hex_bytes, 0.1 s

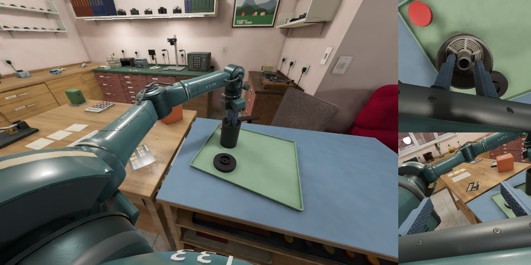R 235 128 56, -79 7 61, 62 8 78, 110. L 154 315 539, 14 99 10, 41 3 -91, 31. Base. Camera 1320, 0 58 81, 100 0 0

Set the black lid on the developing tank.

8008008008008008000007E48287A282E7ED719B76800800800
